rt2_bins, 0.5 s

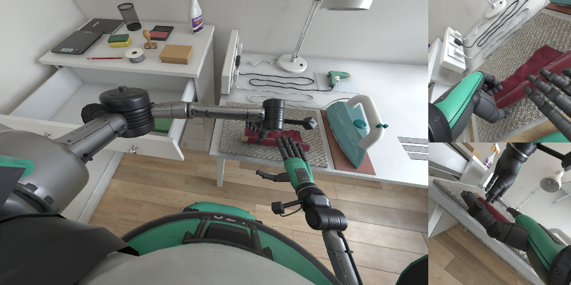R 350 -189 13, 44 8 -89, 87 19 45, 94, tips 118 39 41, 26 144 97, 4 153 102, -18 145 97, -40 123 85. L 442 -93 60, -13 1 -99, -99 0 13, 44, tips 15 -17 124, 21 -76 125, 4 -76 125, -12 -76 122, -28 -79 109. Base. Camera 126 13 533, 48 10 -87, 17 -99 -2

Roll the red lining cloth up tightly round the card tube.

0 144 149 108 128 124 128 6 128 128 128 128 128 128 128 128 128 128 128 128 128 128 128 124 128 114 128 128 128 138 128 128 128 128 128 128 128 128 128 128 128 128 128 128 128 128 128 128
